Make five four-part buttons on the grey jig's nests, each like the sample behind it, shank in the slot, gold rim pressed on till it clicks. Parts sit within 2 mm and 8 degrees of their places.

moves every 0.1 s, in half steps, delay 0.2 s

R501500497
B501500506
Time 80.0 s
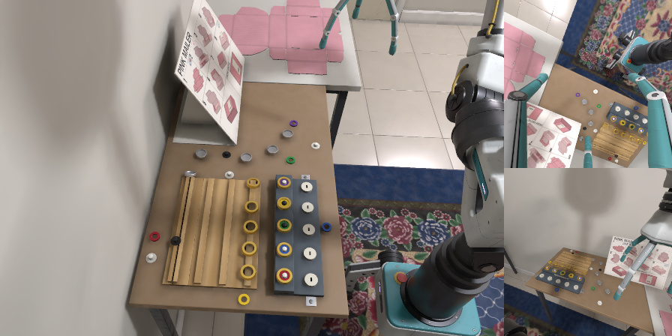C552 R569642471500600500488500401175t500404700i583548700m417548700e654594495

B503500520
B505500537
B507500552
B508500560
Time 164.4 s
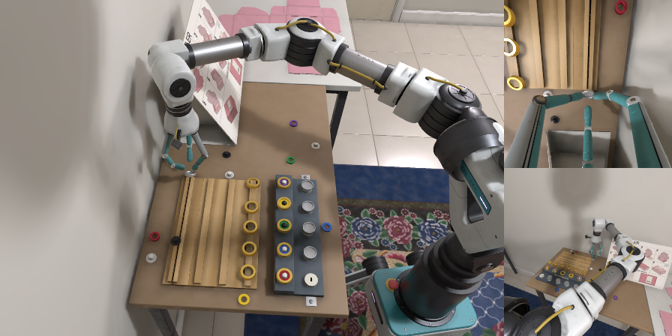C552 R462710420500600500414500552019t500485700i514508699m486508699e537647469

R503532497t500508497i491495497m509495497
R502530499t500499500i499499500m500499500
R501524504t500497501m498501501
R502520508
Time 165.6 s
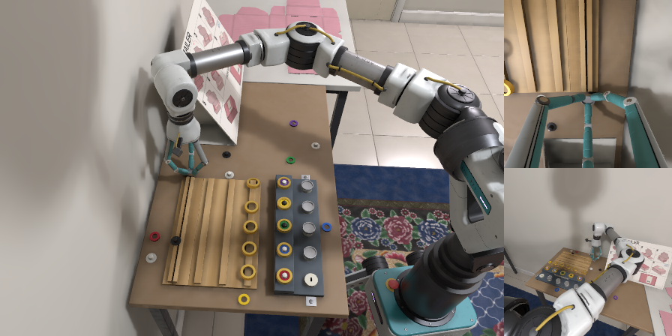C552 R462717422500600500416500555012t500487699i511506699m490506699e538650471

R502498508
R503492503t500496500i503502500m497502500
R502476499t500489500i508505500m492505500
R503464501500498500500t500485500i513508500m488507500
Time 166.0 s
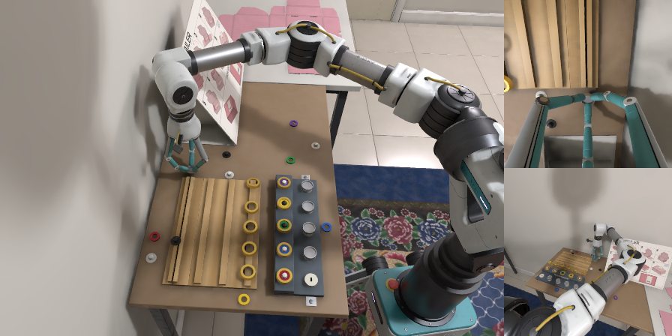C552 R462717424500600500416500555012t500487699i511506699m489506699e538650472

R504468505t500490500i510506500
R504484511500496500500i505503500m494503500
R504496511500498500500
hold
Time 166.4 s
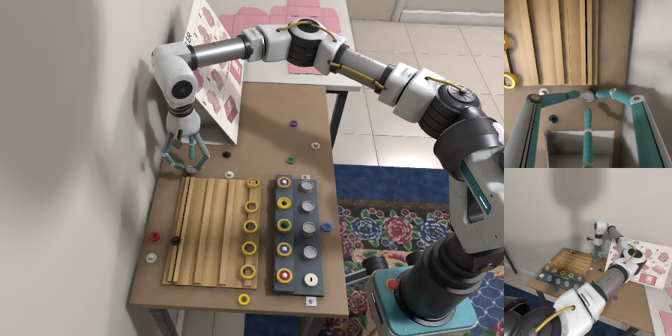C552 R462713425500600500416500554041t500472699i524514699m478513699e539648472

hold
hold
hold
hold
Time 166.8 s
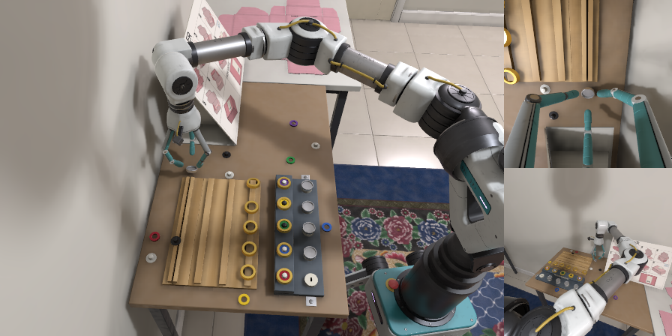C552 R462712426500600500415500553042t500472699i524514700m476514699e539648473

hold
Rt500505500i495497500m504498500
R503502497t500511500i490494500m509495500
R503506497t500512500i490494500m510494500
R503508495t500511500i490494500m510494500
R503510497t500503499i496498499m503498499
R503512497t500507498i491495497m508495497
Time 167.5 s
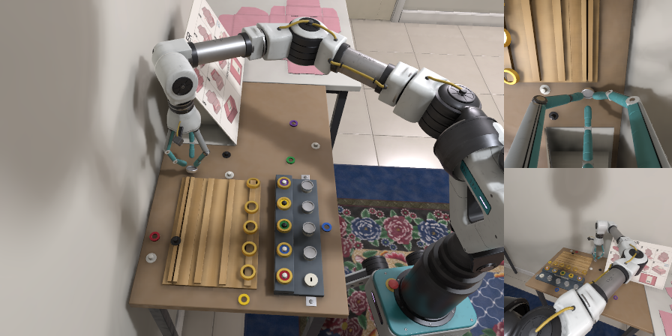C552 R462713426500600500415500553017t500486699i513507700m487508699e539649473

R503516497t500502500i498499500m502499500
R503518497t500503500i497498500m503498500
R503518497t500498502i502501502m498502502
R503516497t500501500i498499500m501499500
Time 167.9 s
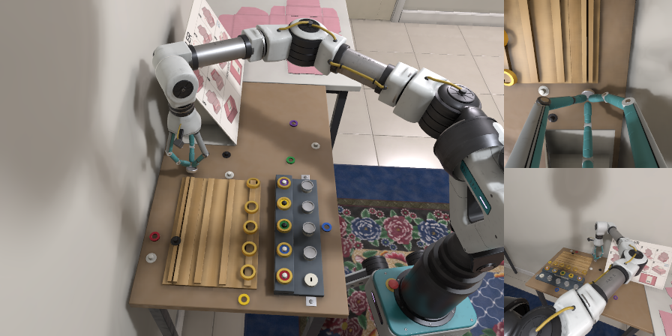C552 R463716426500600500415500553006t500490699i508504699m491505698e539650473

R503514497t500499501i502501501m499501501
R503510495
R502506493t500499500
R501504491
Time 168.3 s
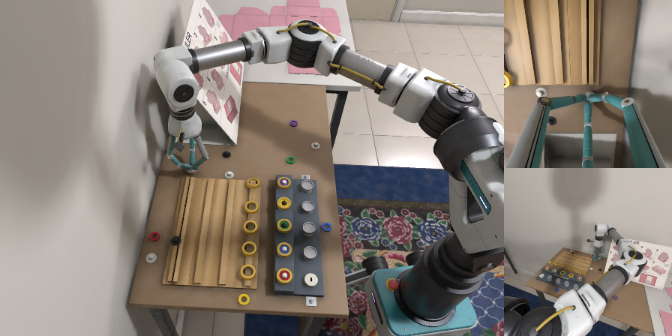C552 R463718426500600500416500553008t500489700i509505700m491505699e539651473

R501504491
hold
hold
hold
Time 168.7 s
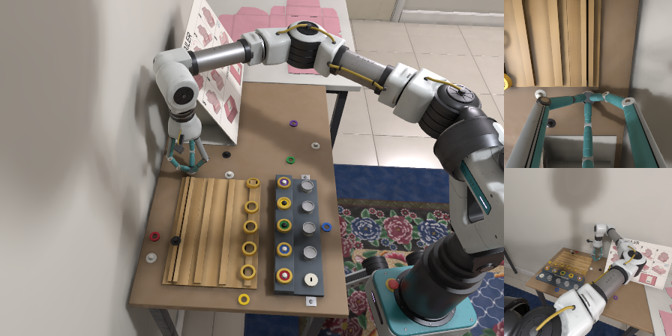C552 R462718425500600500415500553009t500489699i509505700m491506699e538651472

hold
R503498497
R503496497
R501490497t500497500i503502499m497501500
R502478499t500491500i508505500m492504500
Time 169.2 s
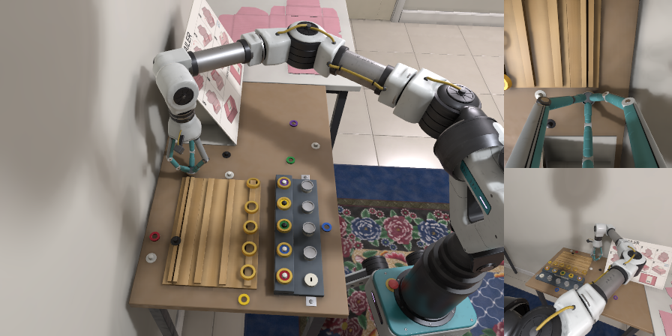C552 R463718424500600500415500553009t500489699i509505700m491506699e538651472

R502466499t500486500i512507500m488507500
R504468499t500487500i511506500m489507500
R501476497i507504500
hold
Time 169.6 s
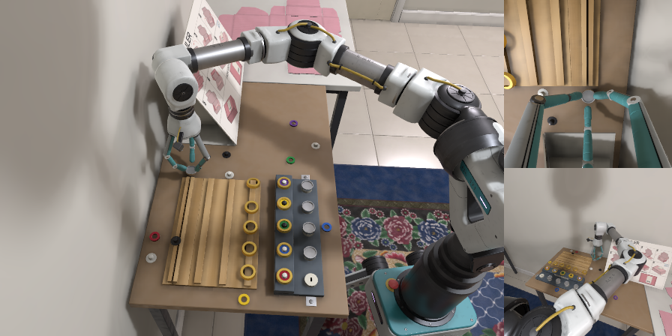C552 R462714425500600500415500553035t500475699i521512699m479512699e538649472

hold
R504498499
hold
hold
hold
